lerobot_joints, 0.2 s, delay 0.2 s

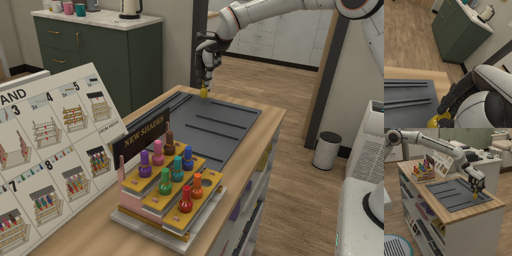R joints 28 34 77 -24 38 12, 731 -370 98, 0 0 -100, 76 -65 0, 6, tips 21 53 176, 34 78 178, 9 81 178, -14 60 80, -31 60 72. Torso joints 450. Base. Camera 299 673 509, 36 -79 -49, -90 -44 4
{"j1.pos": 28.3, "j2.pos": 34.2, "j3.pos": 76.9, "j4.pos": -23.8, "j5.pos": 38.3, "j6.pos": 12.0, "grip.pos": 4, "thumb_x.pos": 21.3, "thumb_y.pos": 53.1, "thumb_z.pos": 176.4, "index_x.pos": 34.3, "index_y.pos": 78.3, "index_z.pos": 178.3, "middle_x.pos": 9.0, "middle_y.pos": 81.4, "middle_z.pos": 177.9, "ring_x.pos": -14.3, "ring_y.pos": 60.0, "ring_z.pos": 79.8, "little_x.pos": -31.2, "little_y.pos": 59.7, "little_z.pos": 72.0, "t1.pos": 450.1, "forward.pos": 0.0, "left.pos": 0.0, "turn_left.pos": 0.0}

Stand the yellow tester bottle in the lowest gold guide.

{"j1.pos": 22.8, "j2.pos": 20.7, "j3.pos": 95.3, "j4.pos": -34.1, "j5.pos": 36.3, "j6.pos": 29.1, "grip.pos": 0, "thumb_x.pos": 22.9, "thumb_y.pos": 63.4, "thumb_z.pos": 172.9, "index_x.pos": 32.9, "index_y.pos": 73.2, "index_z.pos": 176.5, "middle_x.pos": 8.8, "middle_y.pos": 75.9, "middle_z.pos": 175.6, "ring_x.pos": -14.6, "ring_y.pos": 60.3, "ring_z.pos": 79.6, "little_x.pos": -30.6, "little_y.pos": 59.7, "little_z.pos": 71.8, "t1.pos": 450.0, "forward.pos": -0.2, "left.pos": -0.1, "turn_left.pos": 0.0}
